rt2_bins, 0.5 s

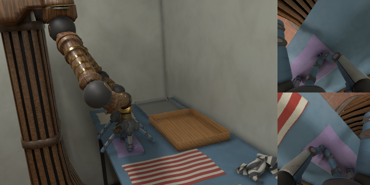R 346 -253 22, 0 0 -100, 0 100 0, 1, tips 0 -8 181, 146 0 158, 0 13 182, -145 0 158. L 346 -72 21, 0 0 -100, 0 100 0, 0, tips 0 8 179, 146 0 158, 0 -12 180, -146 0 158. Base. Camera 98 -1669 725, 22 94 -26, 97 -25 -8

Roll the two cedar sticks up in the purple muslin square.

0 128 128 128 128 128 128 255 128 147 116 120 128 134 128 103 109 136 128 134 128 128 128 128 128 128 255 128 119 125 126 128 130 128 140 123 129 128 129 128 128 128
